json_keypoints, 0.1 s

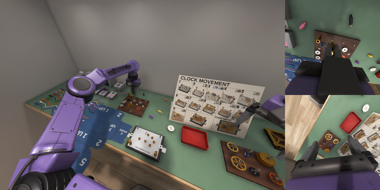R 370 -246 273, 0 0 -100, 69 72 0, 94. L 656 288 80, 0 0 -100, 0 -100 0, 11. Base. Head 20 40. Camera 130 29 547, 72 26 -65, 34 -94 0
{"right": {"points": [370.0, -245.9, 393.4, 330.6, -287.1, 273.4, 409.5, -204.8, 273.5]}, "left": {"points": [655.9, 288.5, 200.0, 655.8, 272.5, 80.0, 655.8, 303.6, 79.9]}, "base": [0.0, 0.0, 0.000], "head": [0.346, 0.705]}

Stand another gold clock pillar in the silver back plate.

{"right": {"points": [369.7, -246.1, 393.5, 330.5, -287.3, 273.4, 409.3, -204.9, 273.5]}, "left": {"points": [644.1, 276.1, 237.1, 643.9, 265.6, 117.2, 643.9, 285.8, 117.1]}, "base": [0.2, 0.0, 0.000]}
